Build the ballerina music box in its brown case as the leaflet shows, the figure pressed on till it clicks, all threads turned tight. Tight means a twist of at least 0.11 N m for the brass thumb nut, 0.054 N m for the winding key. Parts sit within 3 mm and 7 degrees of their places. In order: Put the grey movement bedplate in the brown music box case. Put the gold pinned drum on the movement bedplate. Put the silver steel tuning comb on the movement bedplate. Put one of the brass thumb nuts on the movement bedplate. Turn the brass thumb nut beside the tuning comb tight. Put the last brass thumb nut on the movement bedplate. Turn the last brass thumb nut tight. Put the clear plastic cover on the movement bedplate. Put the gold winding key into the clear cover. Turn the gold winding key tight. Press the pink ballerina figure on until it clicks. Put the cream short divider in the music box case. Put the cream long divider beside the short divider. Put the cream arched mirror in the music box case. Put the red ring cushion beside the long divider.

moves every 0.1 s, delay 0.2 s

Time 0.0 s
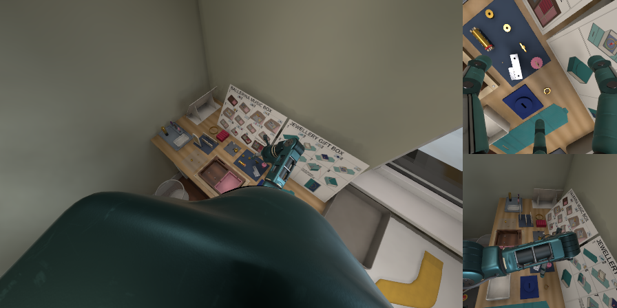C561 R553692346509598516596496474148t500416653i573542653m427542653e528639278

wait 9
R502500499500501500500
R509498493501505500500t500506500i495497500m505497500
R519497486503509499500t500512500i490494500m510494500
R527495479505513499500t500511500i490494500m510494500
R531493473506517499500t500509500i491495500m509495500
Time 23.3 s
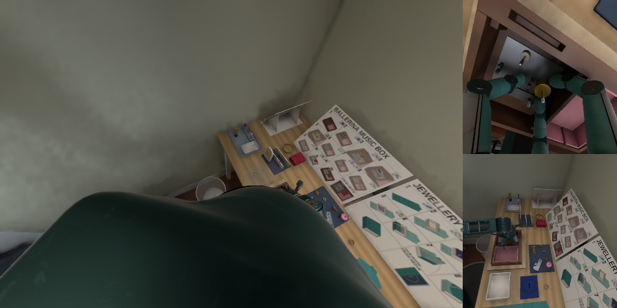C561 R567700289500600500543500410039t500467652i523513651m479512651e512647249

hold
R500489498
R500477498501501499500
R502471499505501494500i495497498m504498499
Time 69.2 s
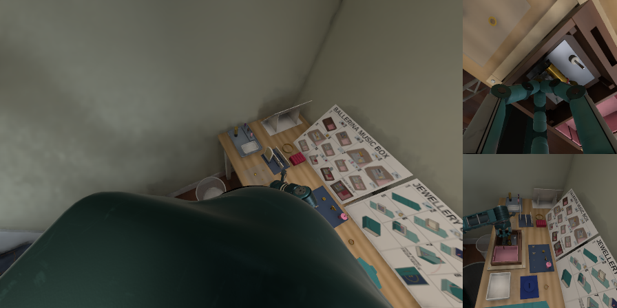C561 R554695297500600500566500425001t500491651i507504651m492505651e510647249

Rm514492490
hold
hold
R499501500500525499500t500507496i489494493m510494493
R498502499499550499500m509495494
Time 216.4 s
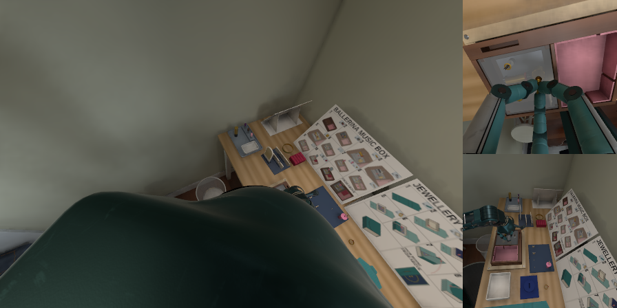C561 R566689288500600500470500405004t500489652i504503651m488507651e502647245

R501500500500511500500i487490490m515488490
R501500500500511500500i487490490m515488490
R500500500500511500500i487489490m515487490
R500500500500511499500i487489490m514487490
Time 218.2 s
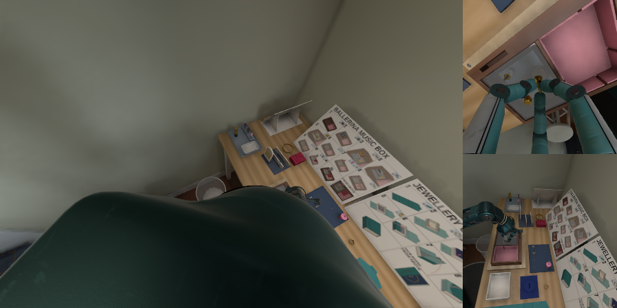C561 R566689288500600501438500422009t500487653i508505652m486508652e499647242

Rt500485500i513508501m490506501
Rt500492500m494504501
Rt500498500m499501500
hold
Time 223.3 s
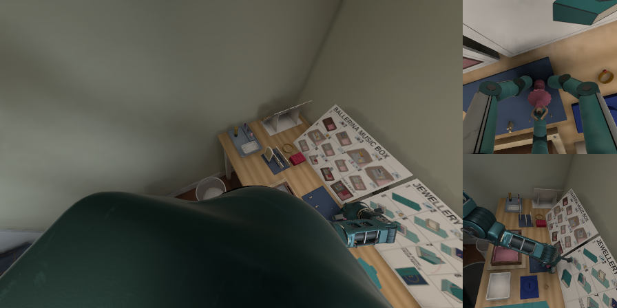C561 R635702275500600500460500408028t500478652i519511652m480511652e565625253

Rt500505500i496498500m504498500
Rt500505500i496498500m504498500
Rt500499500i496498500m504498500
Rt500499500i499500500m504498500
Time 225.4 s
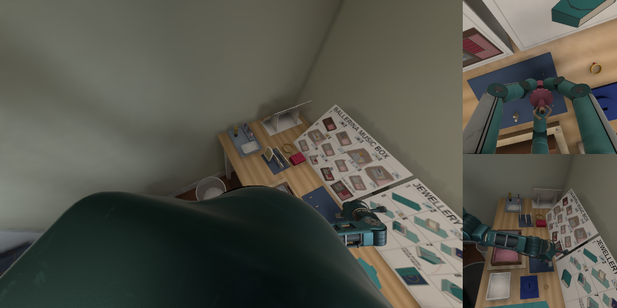C561 R631690276524597506462515409009t500487651i512507652m491505651e548637251

R461486515510499477500
R454488517509499483500
R450490519508499492500
R450493520507499499500
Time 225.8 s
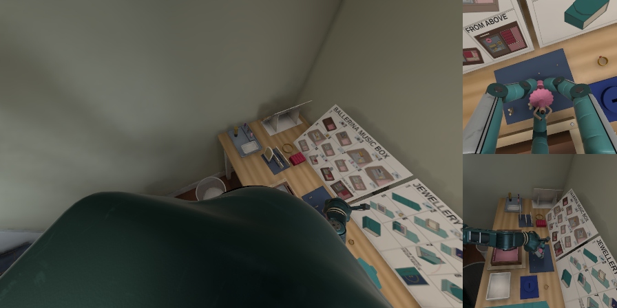C561 R618684282554582518471538412009t500487651i512507652m491505651e520646249

R450496521507498503500i473485480m521489485
R452499521504498509500
R454500520499498517500
R460501518494499522500
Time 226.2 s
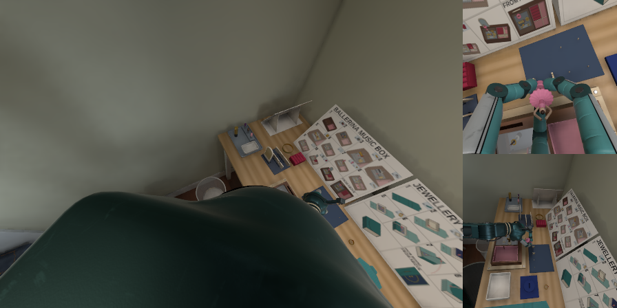C561 R597681291554580527473546416009t500487651i512507652m491505651e498647245

R467502515490499524500
R473503514488500524500i473485480m521489486
R474503514487500523500
R476504512487500520500i473485480m521489486
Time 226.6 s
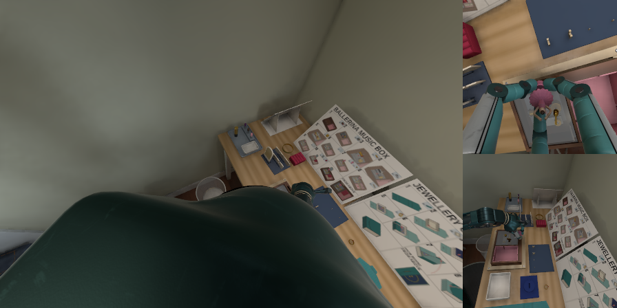C561 R580682298527595518463528411009t500487651i512507652m491505651e498647243

R478505511489500516500i473485480m521489486
R485504507493501510500i473485480m521489486
R493502503t500515492i477487484m517492490
Rt500513494i479489487m514494493
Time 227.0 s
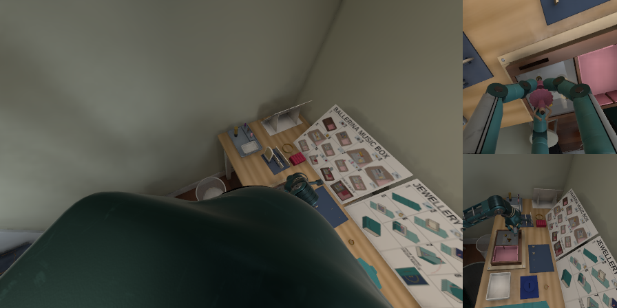C561 R570684302502600502458502409009t500487651i512507652m491505651e509647248

Rm514494492
Rt500513493m515494491
R500501500499498499500i479489487m515494492
R499504501498495498500i479489487m515494492
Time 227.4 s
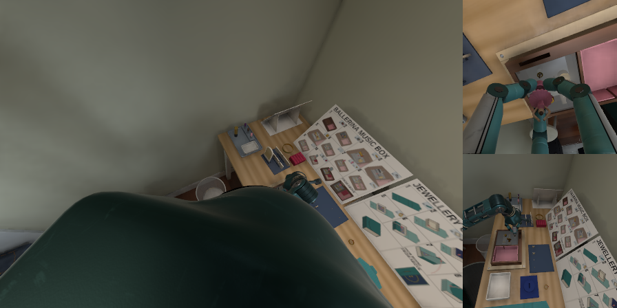C561 R569685302500600500458500409009t500486652i512507652m491505651e510647249

R499506501498493497500m515494492
R499506501498494497500i479489486m515494491
R500505500498495498500i479489486m515494491
R500505500499497499500i479489486m515494491
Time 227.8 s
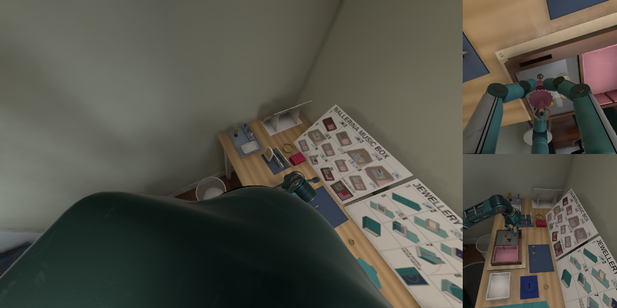C561 R569686302503600498464499407009t500486652i512507652m491505651e510647249

R500505500i479489486m515494492
R500506500i479489486m514494492
R500506500i479489486m514494492
R500505500i479489486m515494492
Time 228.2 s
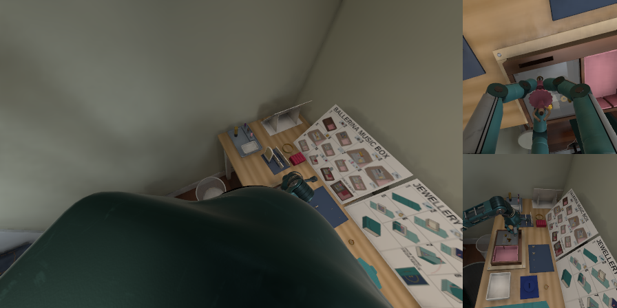C561 R569688302505600497468499405009t500486652i512507652m491505651e509647249

R500505500i479489486m515494492
R500505500i479489486m515494492
R500506500i479489487m515494492
R499506500i479489487m515494492
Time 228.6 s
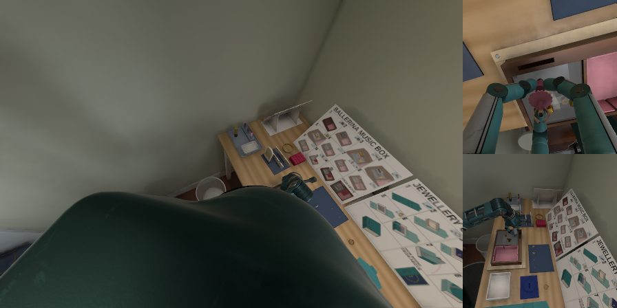C561 R569691302505600497467499405009t500486652i512507652m491505651e509647248

R499504500i479489486m515494492
Rt500514493i478489486m515494492
Rt500516491i475487483m518493489
Rt500518490i473486481m520491487
Rt500519489i472485479m522490486
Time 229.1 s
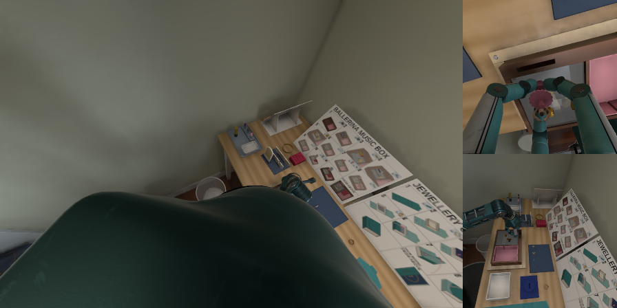C561 R569692303505600497467499405009t500487651i512507652m491505651e509647248

R499502500i472485479m521491486
R499503500i472485479m521491486
Ri472485479m521491486
R500504500i472485479m521491486
R499504500i472485479m521491487
R499504500i472485479m521491487
Ri472485479m521491487
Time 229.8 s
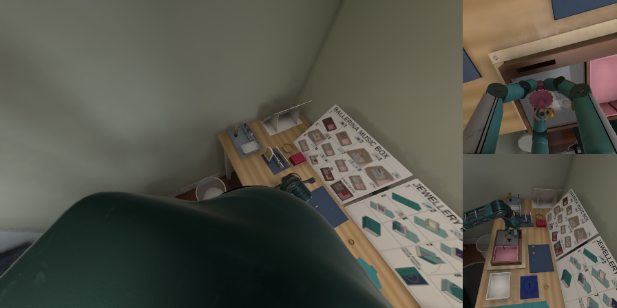C561 R569693303505600497467499405008t500487651i512507652m491505651e509647248

Ri472485479m521491487
R499503500i471485479m521491487
R499501500i471485479m521492487
Ri471486479m521492487
Ri471486479m521492487
R499501500i471486479m521492487
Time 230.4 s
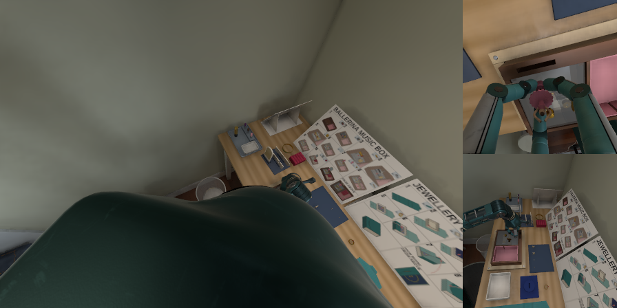C561 R569693303505600497467499405008t500487651i512507652m491505651e509647248

Ri471486479m521492487
Rt500517491i474487482m519493489
Rt500508496i487494493m509497495
Rt500499500i500500501m500500501
Rt500499500i501500500m499500500
Rt500499500i501501500m499501500
Rt500498499i501501499m498501499
Rt500496500i502501500m497502500
Rt500488501i508505500m488507501
Rt500486501i510506500m487507501
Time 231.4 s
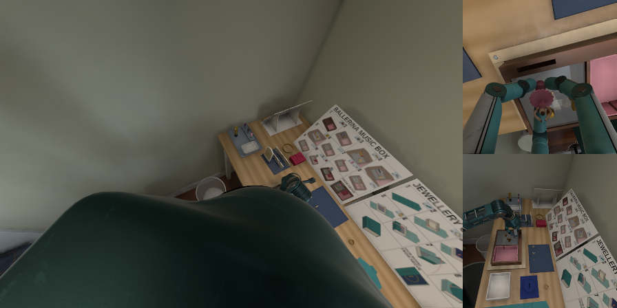C561 R569693303505600497467499405013t500485651i515509652m489506651e509647248

Rt500486501m487508501
Rt500490501i503502500m490506501
Rt500492501
Rt500498501i497499499m499501501
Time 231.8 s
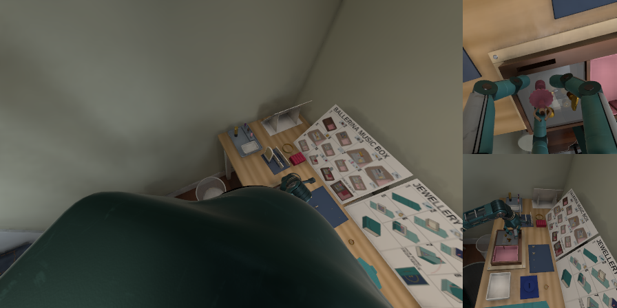C561 R569693303505600497467499405035t500473651i523513652m480512651e509647248

Rt500507498i488493495m511494497
Rt500516495i479488490m520488491
Rt500519492i477487487m524486487
Rt500495503i509505504m492505504
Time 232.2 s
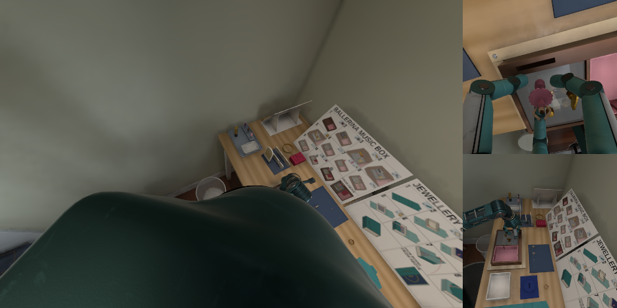C561 R569693302504600497467499405035t500472651i521512651m478513651e509647248

Rt500489506i513508506m485509508
Rt500486506i517510506m481511508
Rt500492503i508505503m491505503
Ri501501500m494504502
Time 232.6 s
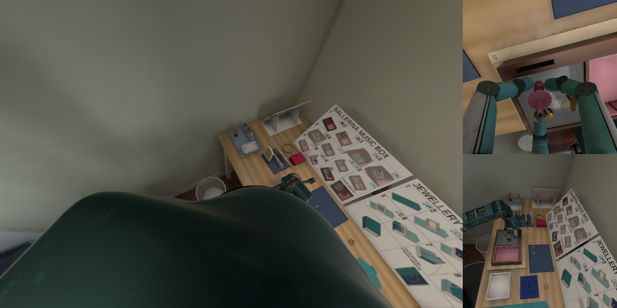C561 R569693303505600497467499405025t500478651i518510651m483510650e509647248

Rt500495501
Rm495503502
Rm494503501
Rt500494502m494504502
hold
Rt500494501m494503502
Rt500494501
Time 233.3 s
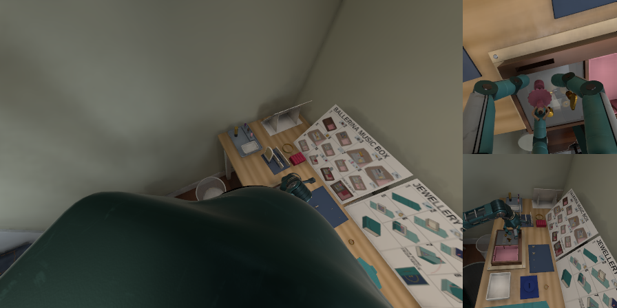C561 R569692303505600497467499405039t500473652i525514653m476514652e509647248

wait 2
R500500501
hold
Rt500495502m495503502
R501501500m497502502
R500500500
Rt500496501m498501501
Rm499501501
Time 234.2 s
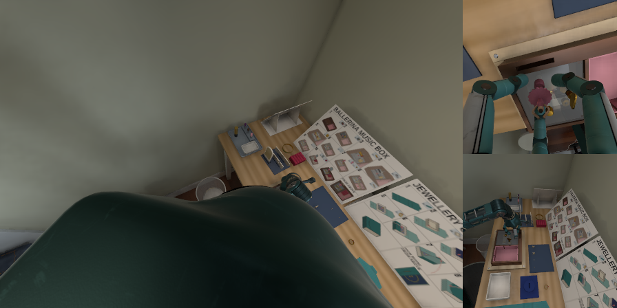C561 R569692303504600497467499405042t500471653i525514653m473515653e509647248

Rt500497501
Rt500496501i501500500m499501500
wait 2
Rt500496500m500500499
hold
R501501501t500497500
Rm501499500
hold
Rt500497501
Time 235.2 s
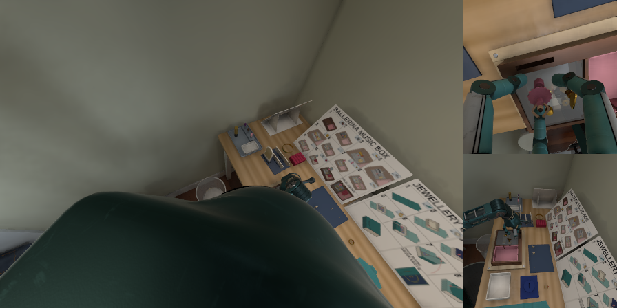C561 R568692303505600497467499405044t500470652i525515653m473516653e509647248

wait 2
R501489500m501499500
R502476500
R501464500t500500501
R500460502501500499500t500502500
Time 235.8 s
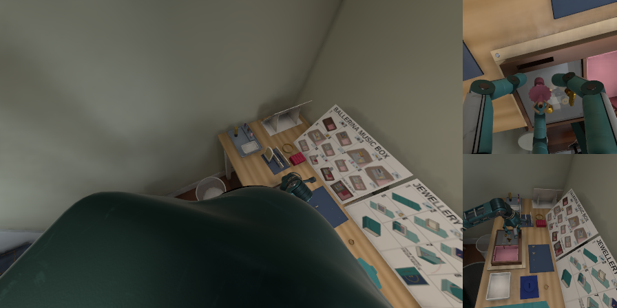C561 R569689302505600497468499405044t500468653i525515653m474515653e509647248

R499468509507499493500
R499481516514498488500t500502499m499500500
R498491520519497485500
R498495520521497484500
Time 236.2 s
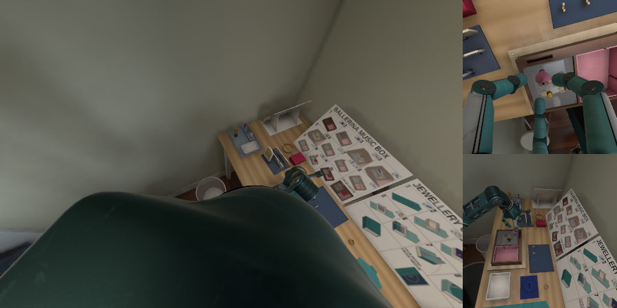C561 R569675305512599504469508405043t500469653i525515653m475514653e511647250

R499498522521496484500
R499500525520495485500
R500502533517494488500
R501505542513492491500
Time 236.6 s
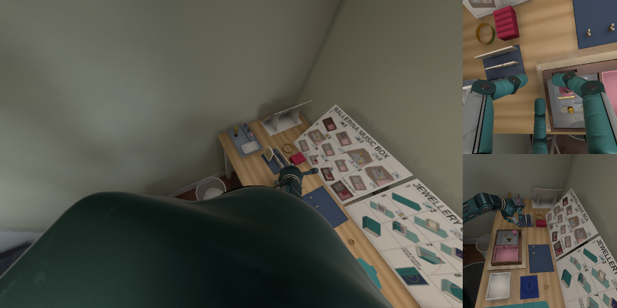C561 R569673315532589533479540411043t500470652i525515653m474515653e500647241

R502509550506490495500
R502513551499489499500
R502514544491490506500
R502515534483493511500
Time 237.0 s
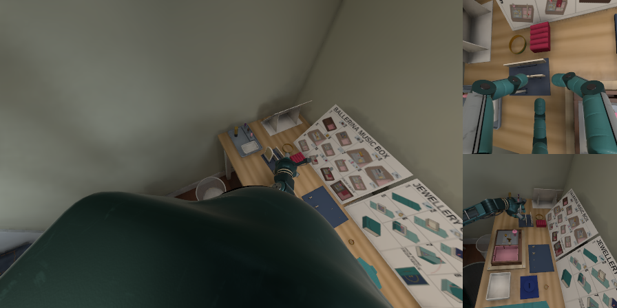C561 R570675334536580549494554416043t500470652i525515653m474515653e502647241

R502513526479495514500
R501513520479496515500
R502513515479497516500
R502515513479498515500
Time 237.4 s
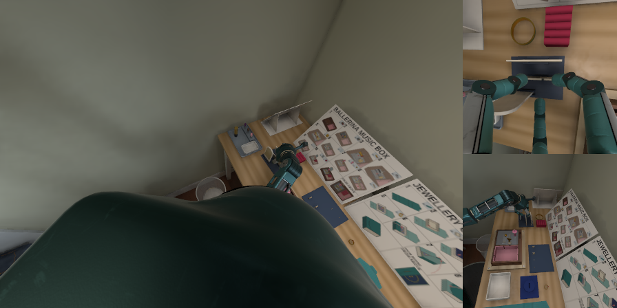C561 R570681347518594530496532405043t500470652i525515653m474515653e517646259

R502516512480498514500
R501516509483499512500
R501510505490500507500
R500504502496500503500
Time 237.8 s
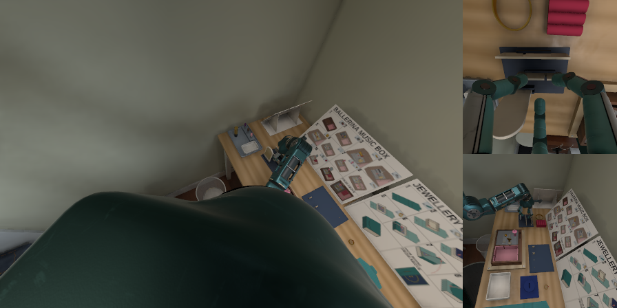C561 R570688351497600502496502400043t500470652i525515653m474515653e530638277

hold
hold
R499506499501500499500t500503500i497498500m503498500
R499513499t500508500i495497500m505497500
